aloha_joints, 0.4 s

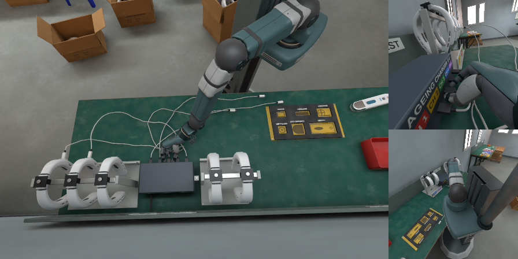R joints 100 78 84 -44 62, -19 -683 37, 43 -64 -63, -81 -58 4, 10, tips 16 31 124, 15 66 126, 7 45 63. Torso joints 716. Base. Camera 213 -713 989, -25 22 -94, 74 67 -3
[1.739, 1.361, 1.472, -0.760, 1.076, 0.10, 0.016, 0.031, 0.124, 0.015, 0.066, 0.126, 0.007, 0.045, 0.063, 0.716, 0.000, 0.000, 0.000]

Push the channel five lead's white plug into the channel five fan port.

[1.745, 1.346, 1.493, -0.767, 1.074, 0.16, 0.016, 0.025, 0.125, 0.015, 0.068, 0.126, 0.007, 0.043, 0.072, 0.716, 0.000, 0.000, 0.000]
